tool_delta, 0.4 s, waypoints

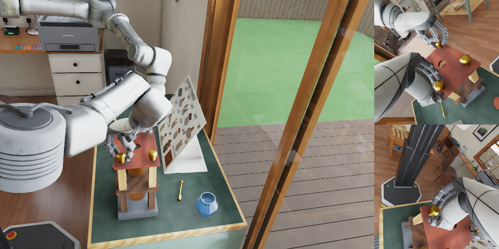R -151 578 648, 1 100 1, -86 0 51, 31, tips 15 27 134, 26 74 136, 6 74 135, -11 43 70. L -85 579 808, 0 100 2, 1 -2 100, 32, tips 15 -27 134, 26 -75 136, 7 -75 135, -11 -44 71. Base. Camera 866, 5 57 82, 100 -9 0

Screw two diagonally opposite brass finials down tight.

R500500500499502427499t500500500i500500500m500500500r500500502 L502499499502500426500t500501500i500500500r500500500 B500500500
